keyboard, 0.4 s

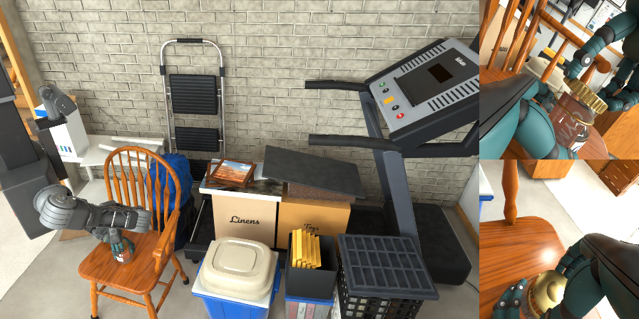R -655 1349 1164, -5 99 15, 32 16 -94, 59, tips 14 4 125, 20 78 125, 4 78 125, -12 69 121. L -661 1424 1170, 40 31 -86, -92 16 -37, 71, tips 15 -6 124, 21 -93 125, 4 -91 125, -12 -90 121. Base. Camera 1931, -1 57 82, 100 2 0

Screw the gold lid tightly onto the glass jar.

R> a1 f5 w2 k7 l3 x15 ring 0 2 0 L> x15 thumb -2 0 0 index 1 0 0
